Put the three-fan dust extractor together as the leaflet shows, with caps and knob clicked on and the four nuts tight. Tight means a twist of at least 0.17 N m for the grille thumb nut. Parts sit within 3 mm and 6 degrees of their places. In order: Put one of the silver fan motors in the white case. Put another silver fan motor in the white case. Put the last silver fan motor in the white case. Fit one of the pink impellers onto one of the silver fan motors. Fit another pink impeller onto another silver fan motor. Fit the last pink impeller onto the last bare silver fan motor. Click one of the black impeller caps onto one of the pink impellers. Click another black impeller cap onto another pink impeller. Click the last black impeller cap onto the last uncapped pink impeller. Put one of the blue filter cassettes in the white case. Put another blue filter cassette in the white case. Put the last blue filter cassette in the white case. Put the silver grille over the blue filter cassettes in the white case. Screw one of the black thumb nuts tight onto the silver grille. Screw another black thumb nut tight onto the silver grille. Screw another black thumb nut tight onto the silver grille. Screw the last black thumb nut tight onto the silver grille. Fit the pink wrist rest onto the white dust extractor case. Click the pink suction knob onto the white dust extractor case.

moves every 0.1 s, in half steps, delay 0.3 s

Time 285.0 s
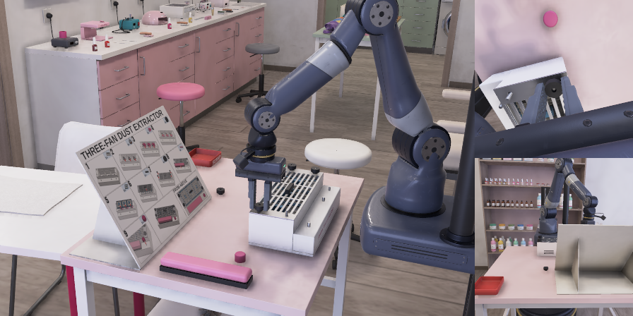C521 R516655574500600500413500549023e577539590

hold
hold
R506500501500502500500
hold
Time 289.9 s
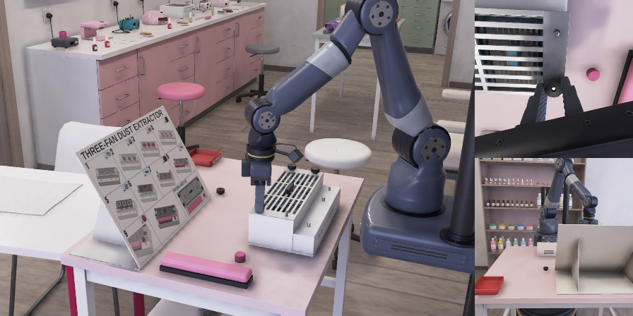C521 R516656574500600500477500403023e577539590

R504500499500612502500
R504500499500610500500
R502500502500610500500
R502500502500612500500
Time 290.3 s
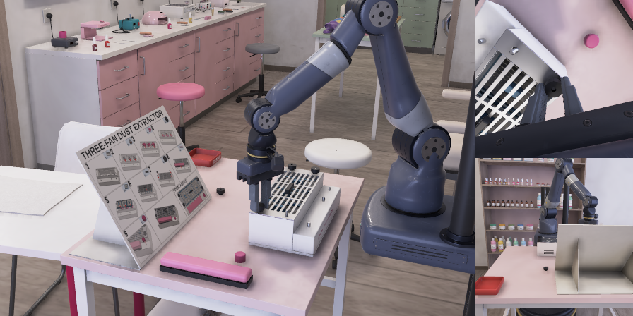C521 R516656574500600500412500452023e577539590

R504500501500610500500
R504500501500610500500
R504500501500604502500
R504500501500564502500
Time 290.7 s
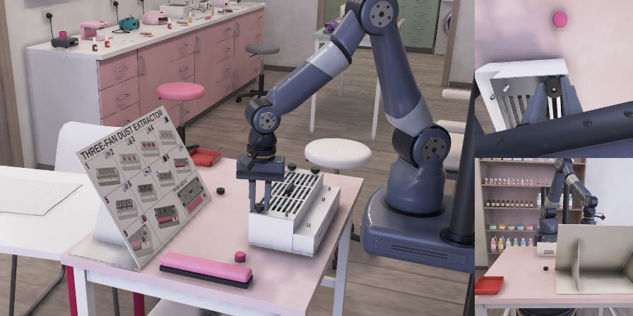C521 R516656574500600500405500533022e577539590

R504500501500524500500
hold
hold
R504500501500498500514
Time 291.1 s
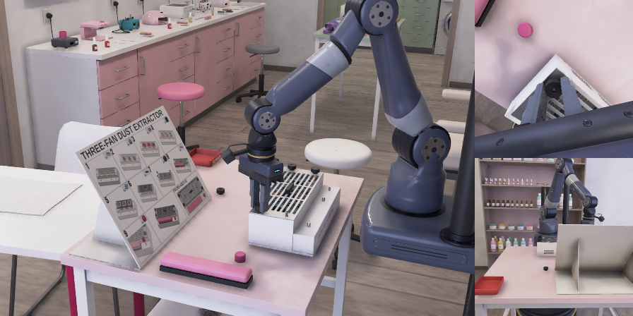C521 R516656574500600500439500579022e577539590

R504500501500498500508
hold
hold
R500498502500476500516
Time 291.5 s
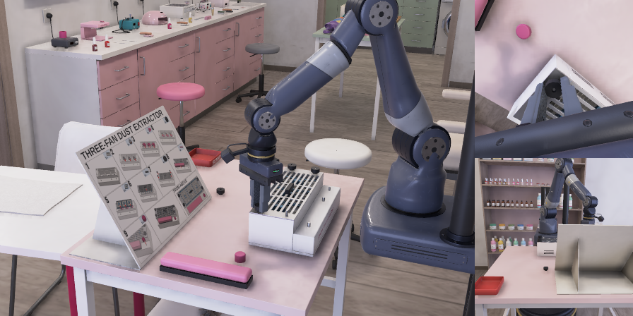C521 R516656574500600500441500581025e577539590

R500498502500432500500
R502498502500400500500
R502500502500390500500
R502500502500390500500
